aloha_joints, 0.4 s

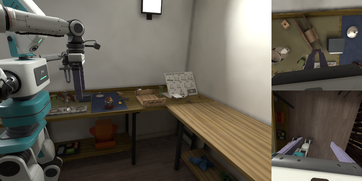R joints -14 137 34 105 -43 88 -145, 380 -284 374, 0 0 -100, 0 -100 0, 128. L joints 79 126 -72 107 -81 97 -102, 162 612 223, 0 0 -100, 100 10 0, 17. Torso joints 400. Base. Camera 459 -927 569, 25 92 -30, 97 -26 1
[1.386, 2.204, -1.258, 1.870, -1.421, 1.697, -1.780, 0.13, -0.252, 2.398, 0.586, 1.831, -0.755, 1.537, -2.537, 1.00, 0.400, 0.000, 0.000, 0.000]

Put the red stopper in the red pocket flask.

[1.318, 1.979, -1.178, 1.942, -1.423, 1.686, -1.504, 0.00, -0.253, 2.397, 0.586, 1.832, -0.755, 1.536, -2.537, 1.00, 0.400, 0.000, 0.000, 0.000]
